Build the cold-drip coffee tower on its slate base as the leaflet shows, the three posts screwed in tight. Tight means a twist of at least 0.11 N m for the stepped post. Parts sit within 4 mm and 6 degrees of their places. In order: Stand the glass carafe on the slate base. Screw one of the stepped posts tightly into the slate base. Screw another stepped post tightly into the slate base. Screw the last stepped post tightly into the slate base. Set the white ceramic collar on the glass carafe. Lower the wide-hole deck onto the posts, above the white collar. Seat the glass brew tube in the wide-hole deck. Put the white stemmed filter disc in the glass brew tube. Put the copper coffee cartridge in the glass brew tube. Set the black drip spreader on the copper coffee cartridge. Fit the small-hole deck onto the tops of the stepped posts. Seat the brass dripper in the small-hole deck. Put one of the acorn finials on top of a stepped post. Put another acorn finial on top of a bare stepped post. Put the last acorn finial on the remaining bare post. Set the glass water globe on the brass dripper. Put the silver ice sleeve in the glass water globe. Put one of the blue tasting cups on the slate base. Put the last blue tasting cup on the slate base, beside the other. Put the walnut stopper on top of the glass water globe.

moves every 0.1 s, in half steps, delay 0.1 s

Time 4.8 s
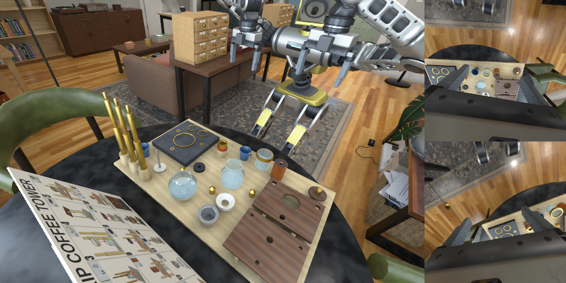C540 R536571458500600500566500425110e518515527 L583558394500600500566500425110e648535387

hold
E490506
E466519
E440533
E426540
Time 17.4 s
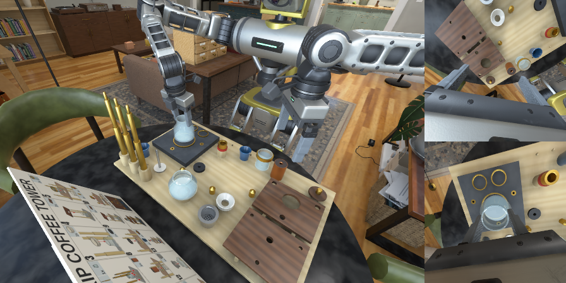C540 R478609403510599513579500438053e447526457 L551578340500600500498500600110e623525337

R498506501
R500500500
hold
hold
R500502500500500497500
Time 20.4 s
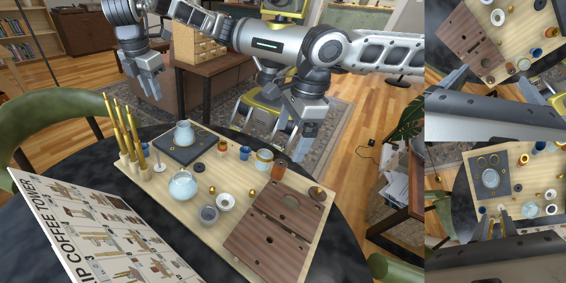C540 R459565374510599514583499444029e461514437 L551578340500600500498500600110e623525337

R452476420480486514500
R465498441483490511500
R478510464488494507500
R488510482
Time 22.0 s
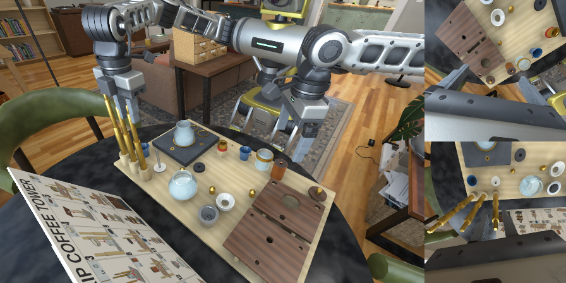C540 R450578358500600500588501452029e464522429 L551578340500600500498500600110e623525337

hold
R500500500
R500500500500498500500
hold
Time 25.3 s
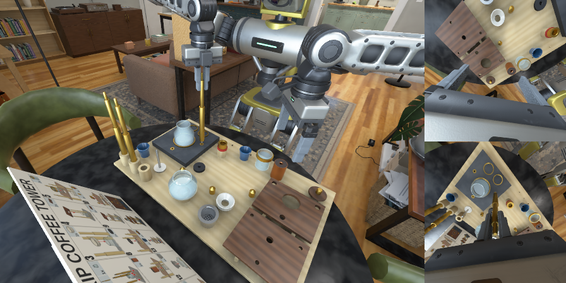C540 R496571399500600500593500536013e454509457 L551578340500600500498500600110e623525337

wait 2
R502502499
R502506499
R499508498
R499508498500506500500
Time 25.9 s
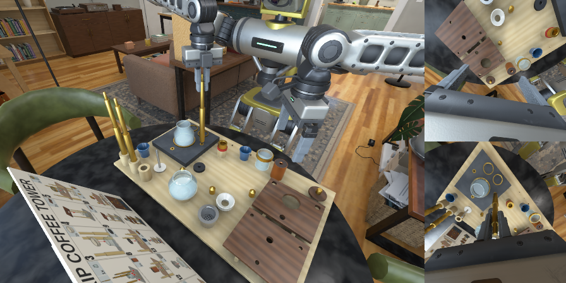C540 R496573398500600500593500536013e454510456 L551578340500600500498500600110e623525337

R500506500500544500500
R501504502500584500500e511480504
R500502500500604500500
R500502500500608500500
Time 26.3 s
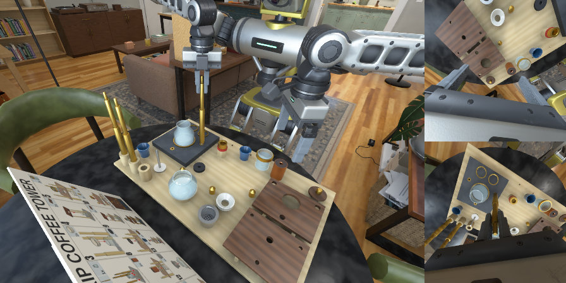C540 R496574398500600500599500486013e455507457 L551578340500600500498500600110e623525337

R500502500500608500500e515472503
R500502500500600500500
R500500500500564500500
hold
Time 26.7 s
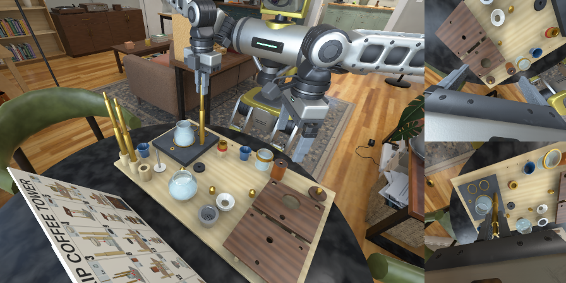C540 R496574398500600500569500428013e458503457 L551578340500600500498500600110e623525337

hold
hold
R500506500498500501500
R500510500498510501500
R500508500500546500500e510488500
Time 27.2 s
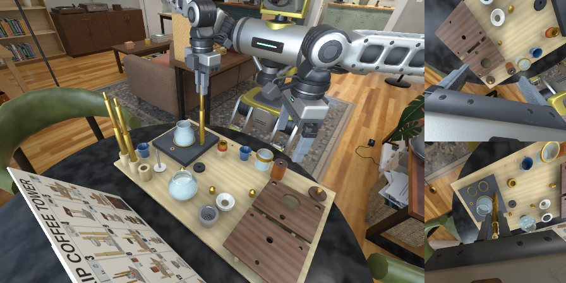C540 R496575398500600500567500426013e458503457 L551578340500600500498500600110e623525337

R500502500500586500500e518474503
R500502500500606500500
R500502500500610500500e524470501
R500502500500610500500
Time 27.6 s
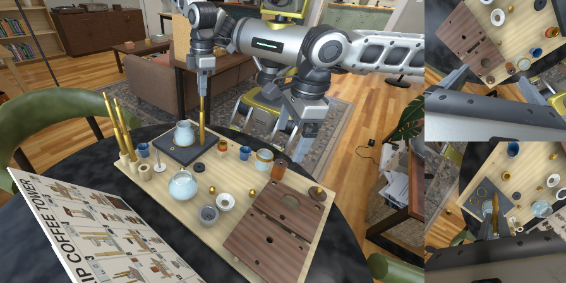C540 R496576398500600500511500401013e462497457 L551578340500600500498500600110e623525337

R500502500500610500500e531466500
R500502500500610500500
R500502500500610500500
R500502500500610500500e520484499
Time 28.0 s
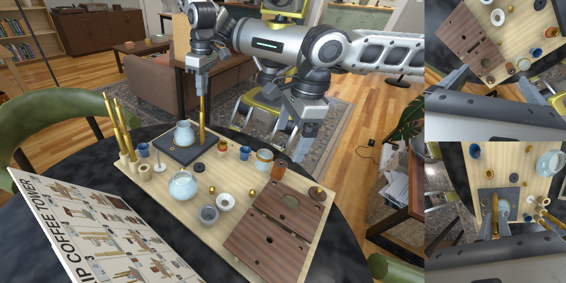C540 R496576399500600500436500423013e468490458 L551578340500600500498500600110e623525337

R500502500500610500500e506496498
R500502500500610500500e499502498
R500502500500610500500e500500497
R500502500500612500500e503500497
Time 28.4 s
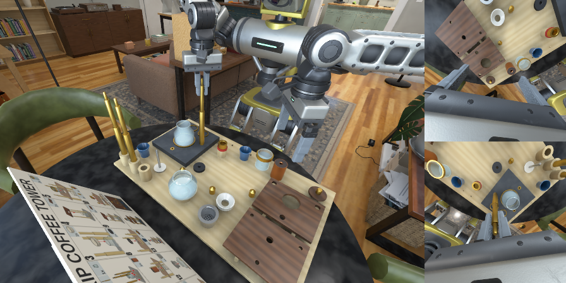C540 R496576399500600500400500494013e469489458 L551578340500600500498500600110e623525337

R500502500500612500500e499502498
R500502500500610500500e497504497
R500502500500610500500e500500497
R500502500500610500500e503500497
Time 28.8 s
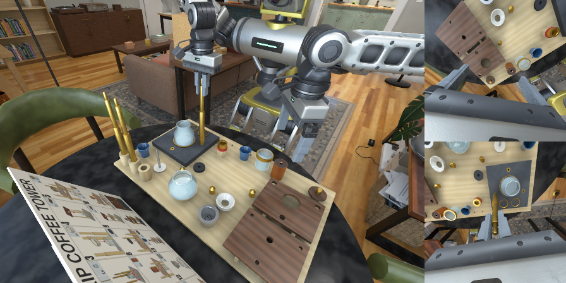C540 R496576399500600500428500569013e469489458 L551578340500600500498500600110e623525337

R502502499500610500500e500502497
R502502499500610500500e499504498
R500502500500610500500e502500499
R500502500500610500500e504498499
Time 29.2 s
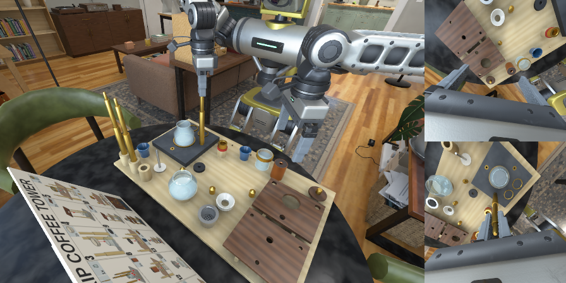C540 R496576399500600500500500600013e469489458 L551578340500600500498500600110e623525337

R502502499500602500500
R500502500500566500500
hold
R500502500500504500500
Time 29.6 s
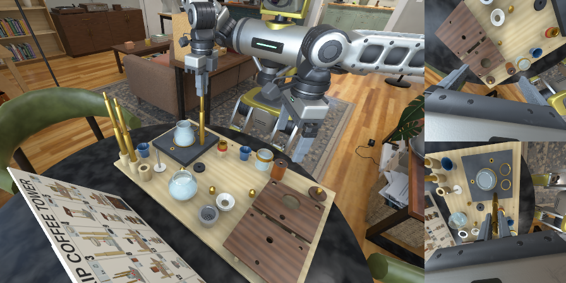C540 R496576399500600500556500583013e472487458 L551578340500600500498500600110e623525337

hold
R502504499500498500514
R500504500500498500510
R499502498500490500500
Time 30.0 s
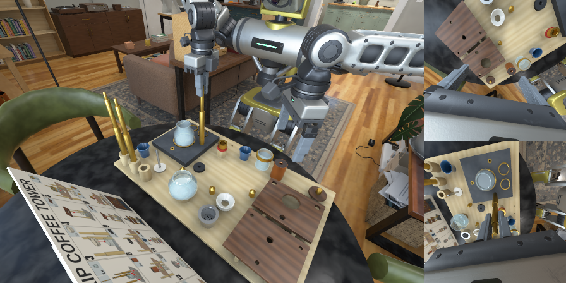C540 R496576398500600500557500582026e472488457 L551578340500600500498500600110e623525337

R500500500500452500500
R500500500500408500500
R500500500500386500500
R500500500500384500500
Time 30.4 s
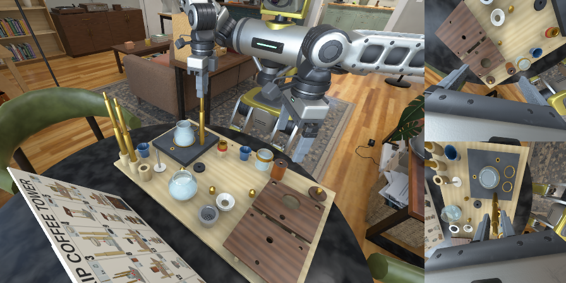C540 R496576398500600500515500599023e466493457 L551578340500600500498500600110e623525337

R500500500500384500500
R500500500500384500500
R500500500500384500500e477530498
R500500500500384500500
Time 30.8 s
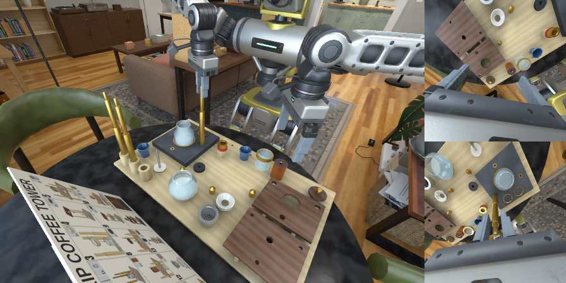C540 R496576398500600500435500576023e460500457 L551578340500600500498500600110e623525337

R500500500500384500500
R500500500500384500500e482528497
R500500500500384500500
R500500500500382500500
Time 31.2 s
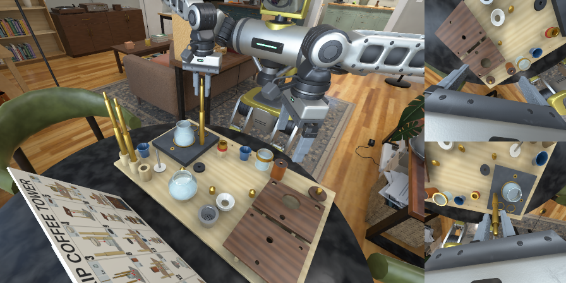C540 R496576398500600500400500500023e456507456 L551578340500600500498500600110e623525337

R500500500500382500500e486524496
R499500498500384500500
R500500500500384500500
R500502500500384500500e490524498
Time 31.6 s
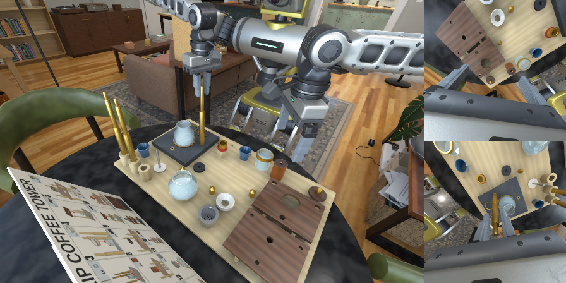C540 R496576398500600500435500424023e453512455 L551578340500600500498500600110e623525337

R500502500500384500500
R500500500500384500500
R500500500500384500500e493520495
R500500500501384502500
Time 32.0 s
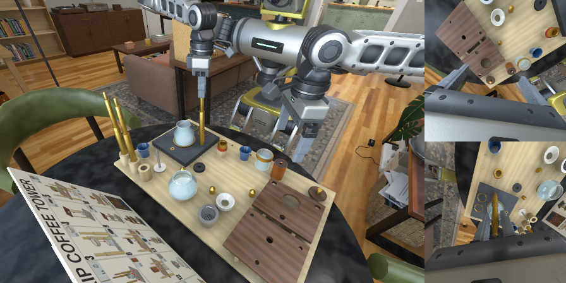C540 R496576398500600499515499401023e451517455 L551578340500600500498500600110e623525337

R500500500500382500500
R500500500500382500500e495520497
R500500500500384500500
R500500500500384500500
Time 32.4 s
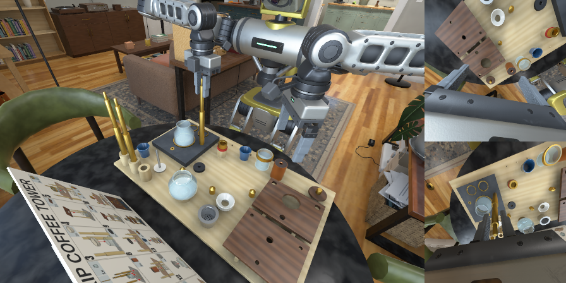C540 R496576398500600499585500447023e449522454 L551578340500600500498500600110e623525337

R500500500500384500500e496518495
R500500500500392500500
R502500499500430500500
R500500500501474502477
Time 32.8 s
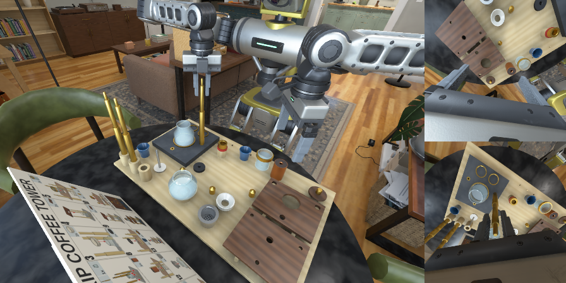C540 R496576398501600500597499524023e449525453 L551578340500600500498500600110e623525337

R500500500
hold
hold
R500500500500508500500
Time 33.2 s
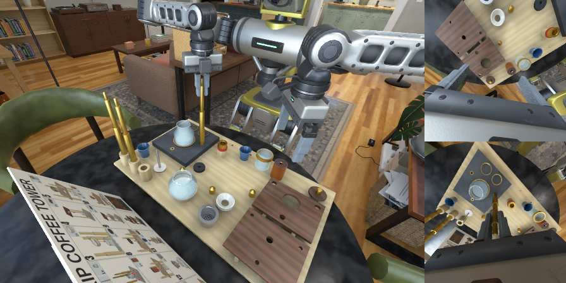C540 R496576398500600500596500529013e449525453 L551578340500600500498500600110e623525337

R500500500500548500500
R500500500500590500500e504482505
R500500500500612500500
R500500500500616500500
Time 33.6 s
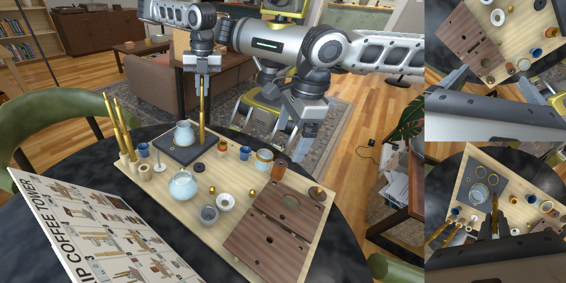C540 R496576398500600500599500485013e449522454 L551578340500600500498500600110e623525337

R500500500500616500500e507476505
R500500500500616500500
R500500500500618500500
R500500500500618500500
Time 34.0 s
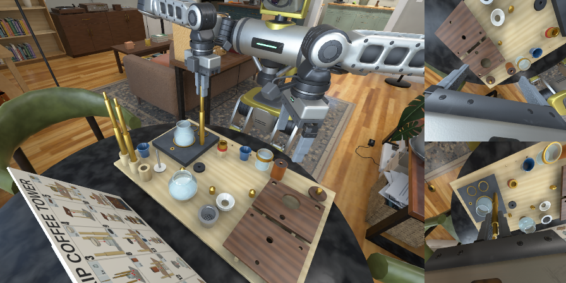C540 R496576398500600500553500415013e450518454 L551578340500600500498500600110e623525337

R500500500500616500500e508476504
R500500500500616500500
R502502499500618500500
R502502499500618500500e513474503
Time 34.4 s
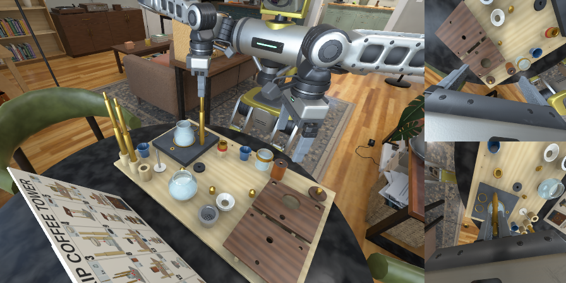C540 R496576399500600500470500405013e452514455 L551578340500600500498500600110e623525337

R500502500500616500500
R502502499500616500500
R502502499500616500500e514472501
R502502499500616500500
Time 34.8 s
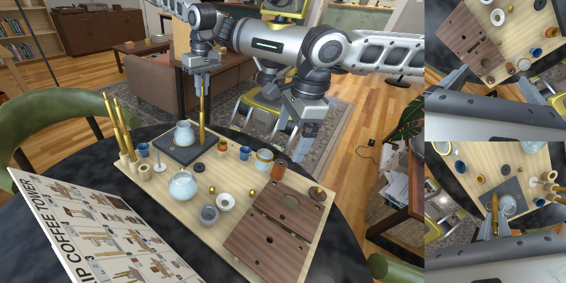C540 R496576399500600500408500461013e455508456 L551578340500600500498500600110e623525337

R502502499500616500500
R500502500500618500500e518472503
R500502500500618500500
R502502499500616500500
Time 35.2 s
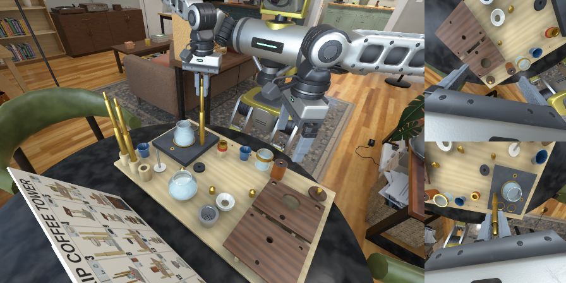C540 R496576399500600500410500545013e458502457 L551578340500600500498500600110e623525337

R499502498502616499500e524468501
R499502498502616499500
R500502500500618500500
R500502500500618500500
